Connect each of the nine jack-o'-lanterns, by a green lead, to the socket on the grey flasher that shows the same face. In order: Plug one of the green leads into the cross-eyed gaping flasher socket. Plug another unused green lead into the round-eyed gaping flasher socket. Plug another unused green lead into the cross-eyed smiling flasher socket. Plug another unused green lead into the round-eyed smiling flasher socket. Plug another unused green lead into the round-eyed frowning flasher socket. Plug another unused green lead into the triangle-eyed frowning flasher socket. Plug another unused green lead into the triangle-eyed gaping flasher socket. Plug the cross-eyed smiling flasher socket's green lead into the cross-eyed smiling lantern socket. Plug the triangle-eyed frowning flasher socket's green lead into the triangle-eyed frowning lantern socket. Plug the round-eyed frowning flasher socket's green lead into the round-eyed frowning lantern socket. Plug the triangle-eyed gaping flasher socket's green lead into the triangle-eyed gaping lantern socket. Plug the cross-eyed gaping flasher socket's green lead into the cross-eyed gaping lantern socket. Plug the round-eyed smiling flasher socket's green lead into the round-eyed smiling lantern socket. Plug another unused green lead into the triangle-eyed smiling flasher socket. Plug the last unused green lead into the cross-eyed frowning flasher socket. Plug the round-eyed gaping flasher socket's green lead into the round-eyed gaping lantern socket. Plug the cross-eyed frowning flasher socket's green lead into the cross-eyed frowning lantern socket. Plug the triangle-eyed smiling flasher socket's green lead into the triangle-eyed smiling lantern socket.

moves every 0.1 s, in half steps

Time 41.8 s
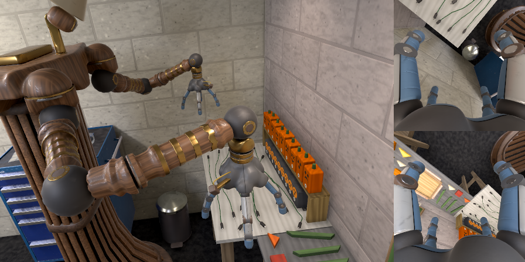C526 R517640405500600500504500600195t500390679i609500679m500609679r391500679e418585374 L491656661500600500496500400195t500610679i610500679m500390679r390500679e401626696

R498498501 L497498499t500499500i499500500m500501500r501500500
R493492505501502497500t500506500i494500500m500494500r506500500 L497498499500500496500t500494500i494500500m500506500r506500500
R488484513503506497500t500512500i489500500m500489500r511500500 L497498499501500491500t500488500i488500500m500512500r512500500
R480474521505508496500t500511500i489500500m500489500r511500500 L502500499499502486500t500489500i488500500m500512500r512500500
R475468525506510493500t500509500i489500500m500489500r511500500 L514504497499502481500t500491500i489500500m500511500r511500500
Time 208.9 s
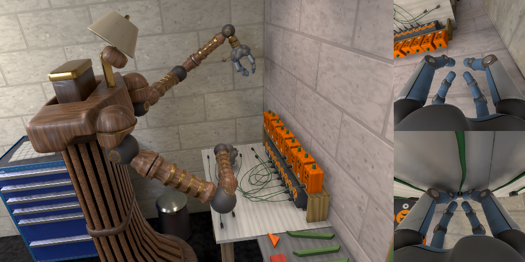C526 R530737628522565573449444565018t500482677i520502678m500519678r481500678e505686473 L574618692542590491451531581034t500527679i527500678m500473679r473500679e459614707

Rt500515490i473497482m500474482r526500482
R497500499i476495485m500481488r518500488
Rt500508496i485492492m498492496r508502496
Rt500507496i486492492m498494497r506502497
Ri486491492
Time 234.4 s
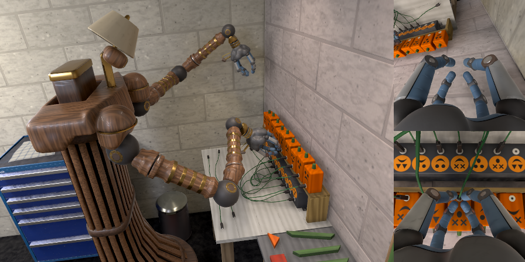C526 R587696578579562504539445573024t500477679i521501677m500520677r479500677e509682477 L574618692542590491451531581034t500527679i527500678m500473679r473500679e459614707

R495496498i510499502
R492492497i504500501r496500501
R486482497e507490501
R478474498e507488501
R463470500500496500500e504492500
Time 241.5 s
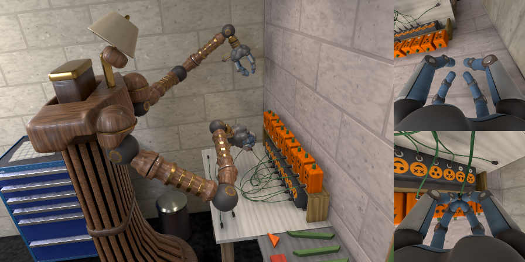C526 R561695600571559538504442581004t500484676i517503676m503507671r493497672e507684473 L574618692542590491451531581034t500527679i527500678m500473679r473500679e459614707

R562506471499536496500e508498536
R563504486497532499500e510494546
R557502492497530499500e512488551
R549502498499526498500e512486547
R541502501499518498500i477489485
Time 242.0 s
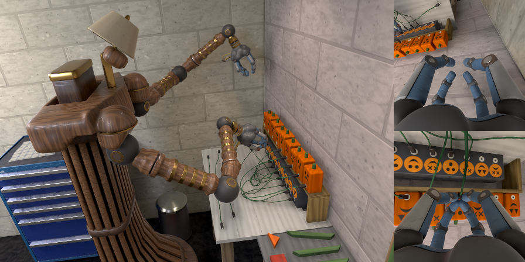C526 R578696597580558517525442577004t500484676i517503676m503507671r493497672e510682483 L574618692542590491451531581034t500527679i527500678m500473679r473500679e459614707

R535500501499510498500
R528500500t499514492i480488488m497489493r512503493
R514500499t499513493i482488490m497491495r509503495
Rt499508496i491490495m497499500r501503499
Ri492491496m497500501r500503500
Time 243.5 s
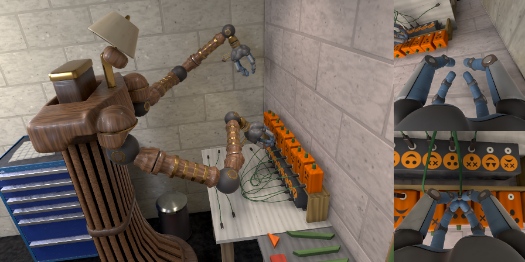C526 R587695597578562509535444575007t500483677i518502678m502510673r491498673e512677491 L574618692542590491451531581034t500527679i527500678m500473679r473500679e459614707

R511498496
R514500497t499510494i487491493m498495497r505502497
R522502496t499512493i484491490m498492495r508502495
R527502493t499513492i481491488m498489493r511502493
R523500493t499515491i478491487m498487492r513502492e504490500
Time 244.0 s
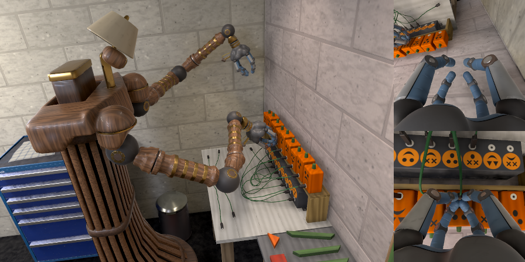C526 R590695597578562509535444575004t500484676i518503677m502508672r492497672e512677492 L574618692542590491451531581034t500527679i527500678m500473679r473500679e459614707

Ri475497484m498486490r515503490
Rt500516490i473497483m497485489r515503489
Rr515503490
Rt500515491m497486490
R507498495
R499494496
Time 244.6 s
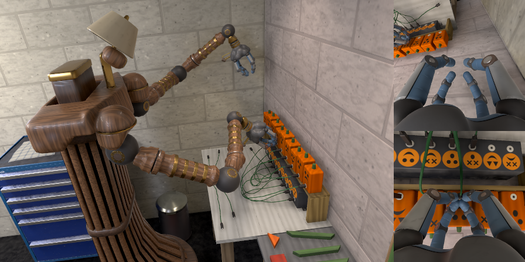C526 R590695597578562509535444575003t500484676i517504676m503507672r493497672e513676492 L574618692542590491451531581034t500527679i527500678m500473679r473500679e459614707

R495494498
R492494497
R492494497
hold
hold
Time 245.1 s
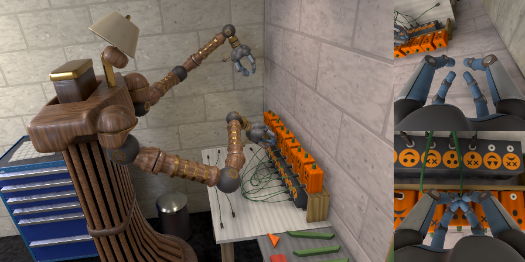C526 R589695597578562509535444575003t500484676i517504677m503507672r493497672e513677491 L574618692542590491451531581034t500527679i527500678m500473679r473500679e459614707

hold
R497498497t500512493i480496488m498489493r511502493
R499498498t500504498i493499497m499496498r504501498
Rt500499500i501500500m500501500r499500500
Rt500499500i501500500m500501500r499500500
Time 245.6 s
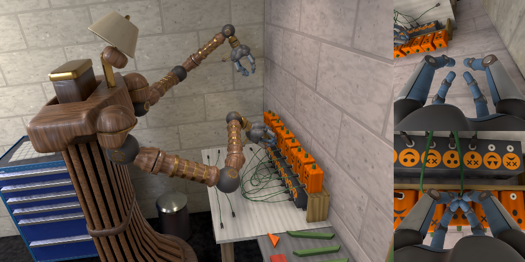C526 R589695597578561509535444575007t500483677i519505678m503509673r492497673e512677492 L574618692542590491451531581034t500527679i527500678m500473679r473500679e459614707

R497496497t500499499i501500499m500501499r498500499
R492492497t500498499i501499499m500502499
R484482498t500495500i505498499m499507501r492501501
R475472497t500494501i507496500m498512504r488502504
R461466500500496500500t500494502i506496502m498513506r487502506
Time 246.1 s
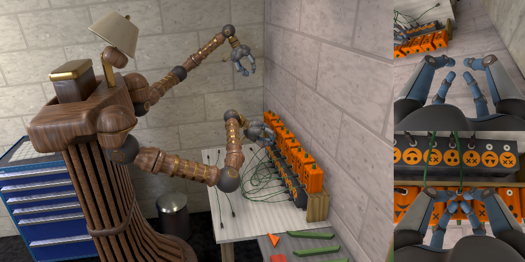C526 R585691597578561509535444575021t500477677i525502677m502517674r483498674e513676491 L574618692542590491451531581034t500527679i527500678m500473679r473500679e459614707

R447466506500490500500t500496502m498510505r490502505e504492494
R431478515501478502500m499507503r493501503e500500483
R420494521501470502500e494512474
R419510528501466502500t500499500r497501501
R421520538501462502500
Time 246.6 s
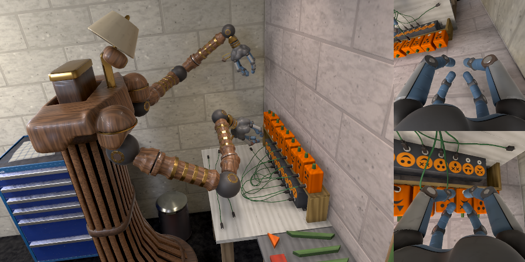C526 R565689604573562529515444581033t500473679i527500679m500526678r474500678e512678486 L574618692542590491451531581034t500527679i527500678m500473679r473500679e459614707

R425528545501462502500m500501501
R429532548501462502500
R431536549501462502500e491514488
R434536550501462502500
R436536551501462502500
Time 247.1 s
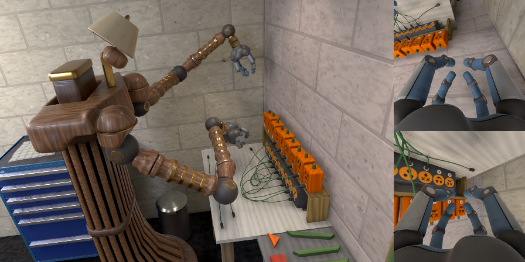C526 R546698619558563552486444582035t500473679i527500679m500527679r473500679e509683482 L574618692542590491451531581034t500527679i527500678m500473679r473500679e459614707

R436538551501462502500
R436538551501462502500
R437538553501462502500
R437538553499462503500e504492511
R437538553499462503500e509486516
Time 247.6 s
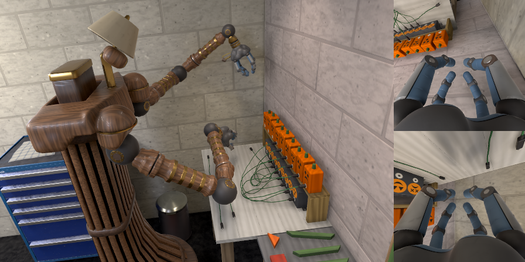C526 R528709635535564568459445573035t500473679i527500679m500527679r473500679e508685484 L574618692542590491451531581034t500527679i527500678m500473679r473500679e459614707

R442540553501462502500e508488520
R447542556501464502500e509488527
R457542554501466502500e511482532
R465542548501468502500
R478538541501474502500
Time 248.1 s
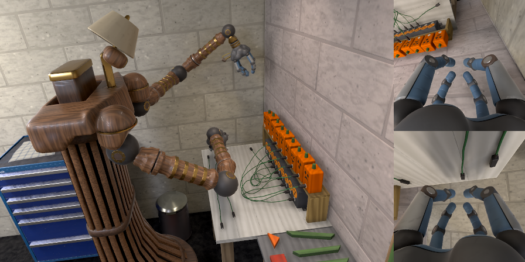C526 R515721650511564576439444557035t500473679i527500679m500527679r473500679e510681491 L574618692542590492451531581034t500527679i527500678m500473679r473500679e459614707

R490532534500480500500
R497526525500486500500
R501518519500492500500
R501508508
R498502501
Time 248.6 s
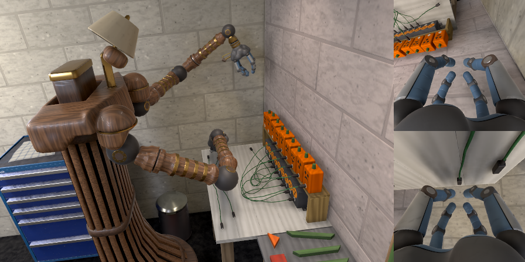C526 R514727656504564576435444551035t500473679i527500679m500527679r473500679e511678498 L574618692542590491451531581034t500527679i527500678m500473679r473500679e459614707

hold
hold
hold
R499510503
R499524507
R496530506500502500500
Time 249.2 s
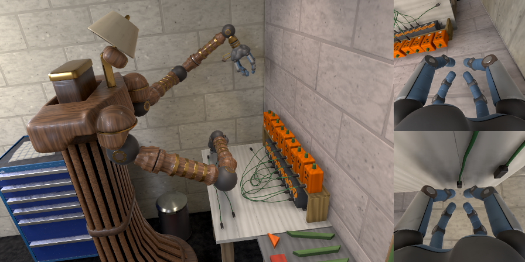C526 R514731657505565576435444551035t500473679i527500679m500527679r473500679e510680499 L574618692542590491451531581034t500527679i527500678m500473679r473500679e459614707

R497528503
R498526501
R497520499t500502500i497500500m500496499r502500500
R497514499t500508500i492500500m500491499r508500500
R497510499t500506501i494499500m500494500r506500500
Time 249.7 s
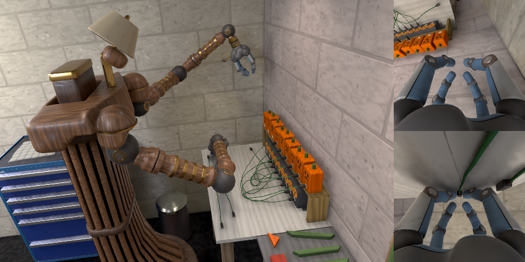C526 R514736658505565576435444552023t500480678i522501679m500522679r477500679e508683500 L574618692542590491451531581034t500527679i527500678m500473679r473500679e459614707

R497508499t500505497i489499494m500488494r512500494
Rt500511493i479498487m500478487r521500487
R497504499t500516490i473498482m500473482r526500483
Rt500514492i477495486m500481488r519500488
Rt500508496i485493492m498492496r507502496
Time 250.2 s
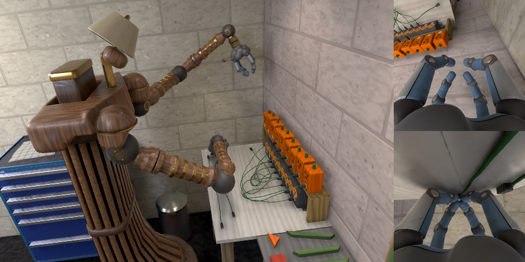C526 R514737658505565576435444552004t500485675i516505675m502508671r492498671e508684500 L574618692542590491451531581034t500527679i527500678m500473679r473500679e459614707

Rt500507497i486492493m498494497r505502498
Rt500507496i486492492r506502497
Rt500508495i484492491m498492495r508502495
R497496499t500511493i480492487m498488492r512502492
R497486499t500509495i482491490m498491494r509502494
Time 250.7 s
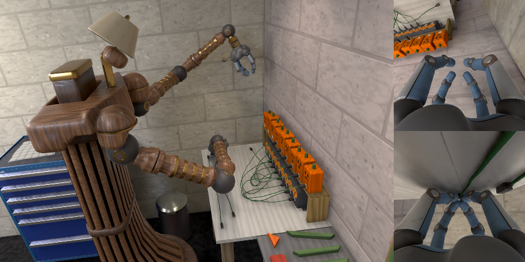C526 R514737658505565576435444552004t500484676i516505676m502508672r491498672e508684500 L574618692542590491451531581034t500527679i527500678m500473679r473500679e459614707

R497474499500502500500t500507496i486491492m498494496r506502496e508484503
R499458496500508500500
R497444497502514499500
R499430496502522499500t500503498i493491496m498501500r499503500
R503420492502530499500t500505497i490490495m498498499r502503499
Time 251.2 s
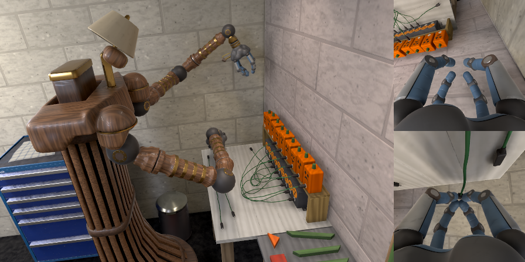C526 R515722657516564575443444560007t500482676i517503676m501509672r490498672e508683500 L574618692542590491451531581034t500527679i527500678m500473679r473500679e459614707

R514418486504534499500t500508496i487490493m498495497r506503497
R527422476503536497500t500511493i484492490m499491494r509502494e502498510
R545444462501536497500t500513492i481492488m499489492r512502492
R559468453501536497500t500514491i479492486m498487491r513502491
R565490448501536497500t500514491i478491485m498486491r514503491
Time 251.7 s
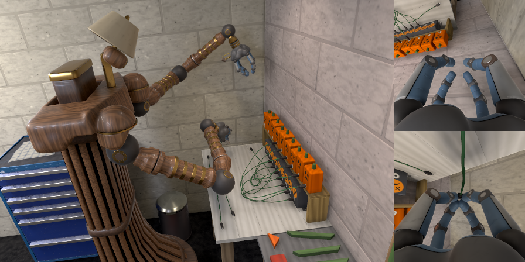C526 R527708648541562567465443574004t500483675i517503676m502507671r492497671e507685499 L574618692542590491451531581034t500527679i527500678m500473679r473500679e459614707

R567508447501536497500t500515491i477491485
R567520447503536497500e484524487
R565526448503536497500
R562532450500536496500
R562538450499536496500
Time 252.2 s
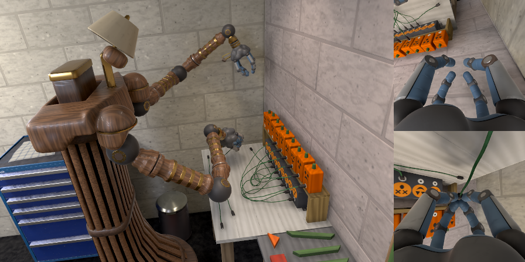C526 R547714634562560550490443581004t500483676i517503676m503507671r492497671e503692496 L574618692542590491451531581034t500527679i527500678m500473679r473500679e459614707

R561544452499536498500
R561546454500536496500i477490486e486518512
R562546460500536496500e489512522
R563542464499536498500e490508530
R561536474499532498500e493502537
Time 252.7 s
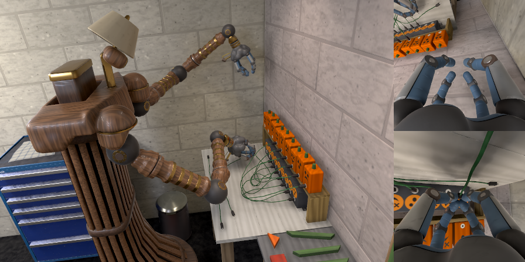C526 R565726622576559527516442580003t500483676i517503676m503507671r492497671e499697499 L574618692542590492451531581034t500527679i527500678m500473679r473500679e459614707

R557530481499528496500e499496539
R549522489499522496500e501490540
R545516493499516498500e504486537
R535510497500510500500t500516490i477489485
R523506499
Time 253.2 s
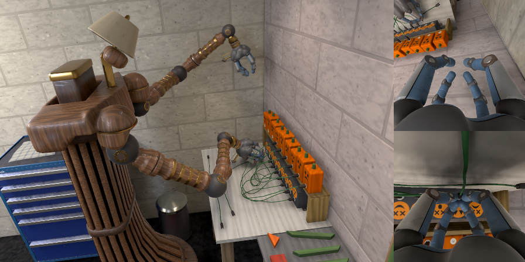C526 R578732620580558514528443577003t500484676i517503676m503507671r492497671e499695507 L574618692542590491451531581034t500527679i527500678m500473679r473500679e459614707

R513500499t500514492i480489487m497490493r510503493
Rt500510495i485488491m497495497r505503497
Rt500511494
Rt500509495i489489494m498498499r503503499
Rt500507497i493491496m498501501r499503501
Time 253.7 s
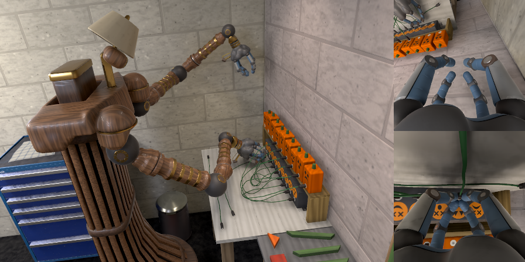C526 R579732620580558514528442577005t500483676i517503677m502507672r491497672e499694508 L574618692542590491451531581034t500527679i527500678m500473679r473500679e459614707

hold
Rr500503500
Ri491492495
hold
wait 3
R511494500500508504500
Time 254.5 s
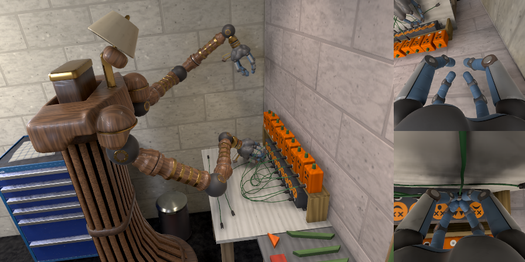C526 R580732620580558514529443577007t500483677i519502677m502509673r489498673e499694508 L574618692542590491451531581034t500527679i527500678m500473679r473500679e459614707

R520490503499516509500
R517492504500512506500t499508495i489492494m498497498r503502498
R512496502t499507496i491492495m498498499r502502499
R512496497
R509496496
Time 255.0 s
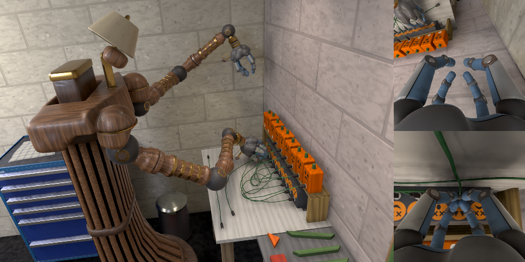C526 R584731621578561508536444575007t500483677i519502677m501509673r489498673e500691514 L574618692542590491451531581034t500527679i527500678m500473679r473500679e459614707

R511500496500500500500t499508495i488492493m499495497r505502497
R517500495t499510494i484492491m499493495r508502495
R524500495t499512492i482492489m498490493r510502493
R528502495t499513492i479492488m498488492r512502492
R522502496t499515491i477492486m497486491r513502491
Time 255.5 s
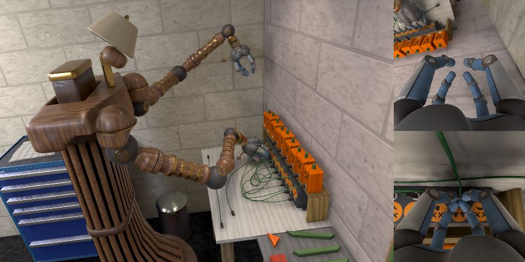C526 R586731621578562508536445575004t500483675i518502676m503507671r492497671e501689515 L574618692542590491451531581034t500527679i527500678m500473679r473500679e459614707

Ri475498484m497486490r514503490
R519500493m497487491r513503491
hold
R517498493
R509496494
R499494496
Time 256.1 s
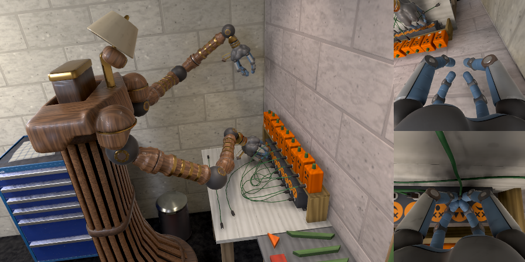C526 R586731621578562508537445575003t500484675i518503676m503506671r493496671e501690515 L574618692542590491451531581034t500527679i527500678m500473679r473500679e459614707

R495494498
R492494497
hold
hold
hold
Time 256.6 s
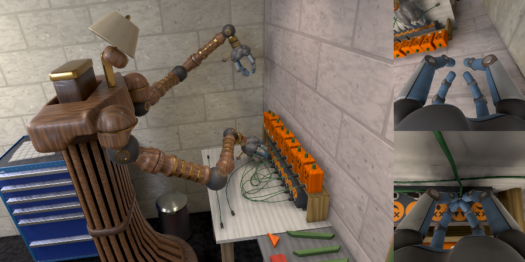C526 R586731621578562508536444575003t500484676i517504676m503506671r492497671e501690515 L574618692542590491451531581034t500527679i527500678m500473679r473500679e459614707

hold
R497496499t500511493i480496488m498490493r510502493
R499498498t500504498i493499497m499496498r504501498
Rt500499500i501500500m500501500r499500500
R499496498t500499500i501500500m500501500r499500500
R497494497t500498499i501500499m500502499r498500499
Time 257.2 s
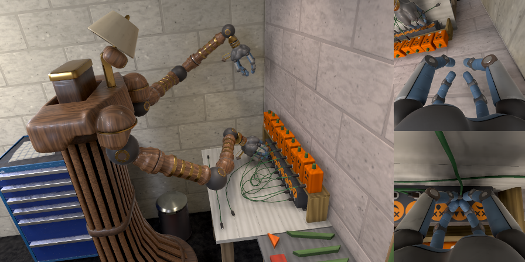C526 R586731621578561508536444575007t500482676i520504677m503508672r490497672e500690515 L574618692542590491451531581034t500527679i527500678m500473679r473500679e459614707

R492490497t500498500i501500499m500502500r498500500e505492502
R486482497t500497500i503499499m500503500r497500500
R480474497t500498500
R464464497500496500500t500496501i503498501m499510503r492502503
R454458497500490500500t500496502i503497502m498512506r489502506
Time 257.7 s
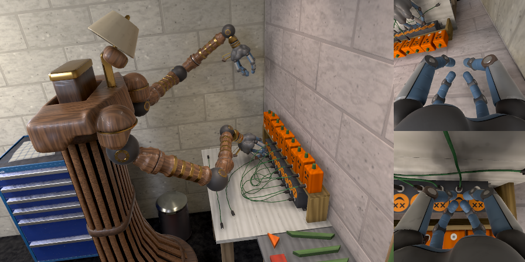C526 R579724621578561510534444575018t500478676i523503677m503515673r485497673e501690512 L574618692542590491451531581034t500527679i527500678m500473679r473500679e459614707

R445458498500480500500t500495502i503497502m497513506r489503506
R437462499501470502500i503498501m498509504r491502504e505508448
R431470500501464502500t500498501i502499501e503510443
R427480501500464500500t500499501m499503502e498512447
R424486504501464502500r498500501
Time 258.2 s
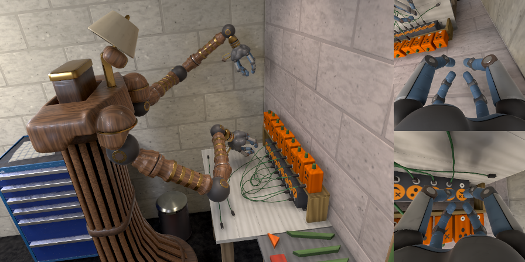C526 R561716622571562533511444582034t500473679i527500679m500526679r474500678e501693498 L574618692542590491451531581034t500527679i527500678m500473679r473500679e459614707

R423490507501462502500
R424494509501462502500
R426498508499462503500e499502460
R426500508499462503500e502496462
R424502509501462502500e503496464
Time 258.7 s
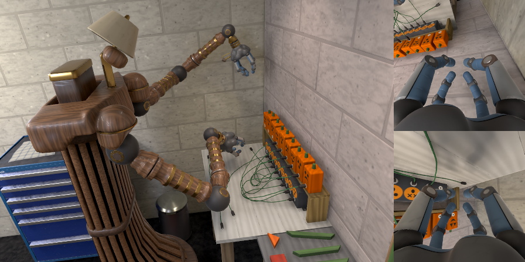C526 R540716625555563555482444581034t500473679i527500679m500527679r473500679e500696486 L574618692542590491451531581034t500527679i527500678m500473679r473500679e459614707

R425502511501462502500
R426502510501462502500
R426502510501462502500
R425502511499462503500
R425502511499462503500e519472482
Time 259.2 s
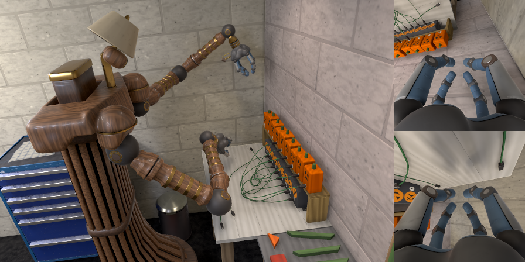C526 R518717629532564570456444570034t500473679i527500679m500527679r473500679e501694478 L574618692542590491451531581034t500527679i527500678m500473679r473500679e459614707

R425504513501462502500
R429508516498462501500
R432512519498462501500
R441518524501466502500
R450522526501470502500
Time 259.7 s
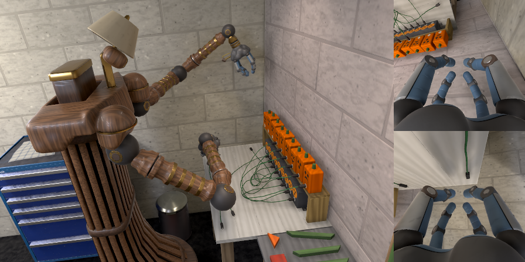C526 R500720635507564576436444553034t500473679i527500679m500527679r473500679e506687478 L574618692542590491451531581034t500527679i527500678m500473679r473500679e459614707

R467524526499474503500
R483524526499478503500
R492522523500484500500
R496518517
R497508508500498500500
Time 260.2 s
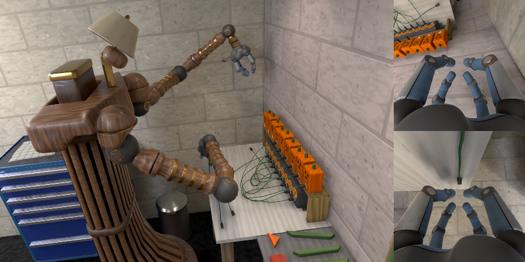C526 R496727642495565576429444543034t500473679i527500679m500527679r473500679e509683484 L574618692542590491451531581034t500527679i527500678m500473679r473500679e459614707

R498500501
hold
hold
hold
R499512503500498500500
R499526507e500500511
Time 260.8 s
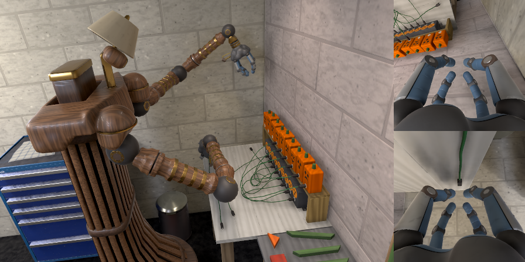C526 R496729642495565576429444543034t500473679i527500679m500527679r473500679e509683485 L574618692542590491451531581034t500527679i527500678m500473679r473500679e459614707

R497530508500498500500e500502511
R496530506502498499500
R496528501
R497520499t500503500i497500500m500496500r503500500
R499514496500500500500t500509500i492500500m500491500r508500500
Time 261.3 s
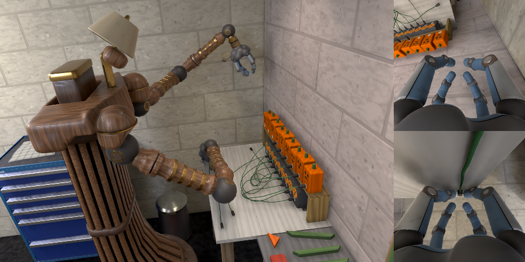C526 R496736644494564577428444541029t500477678i525501679m500525679r474500679e508685486 L574618692542590491451531581034t500527679i527500678m500473679r473500679e459614707

R497510497t500503501i497500500m500498499r504500500
R497508499t500506497i488499494m500486493r513500494
Rt500512492i478498487m500477486r522500487
R496504500t500516489i472497482m500472482r527500482
Rt500514491i476495485m500481487r519500487
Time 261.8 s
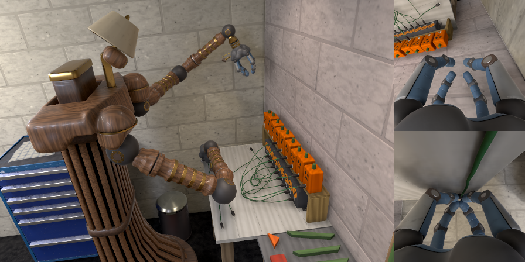C526 R496737644494564576428444542004t500485675i516506675m501508671r491498671e507686486 L574618692542590491451531581034t500527679i527500678m500473679r473500679e459614707

Rt500509495i485492491m499491495r508502495
Rt500508496i486492492m499493496r506502496
hold
Ri486491492
R499498498t500511494i481491489m499489493r511502493
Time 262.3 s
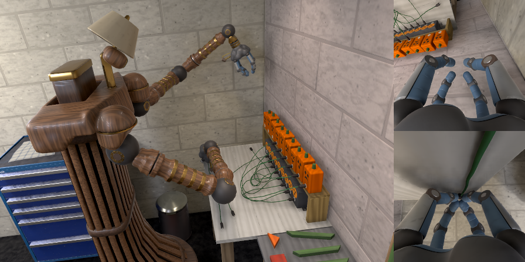C526 R496737644494564576428444542004t500484676i517505676m501508672r491498672e507686486 L574618692542590491451531581034t500527679i527500678m500473679r473500679e459614707

R499488498t500513492i479491487m499486491r514502491
R497474499t500512493i480490488m499488492r512503492
R497456499500508500500t500508495i486490492m498493496r506503496
R497444499500516500500
R497434497502524499500
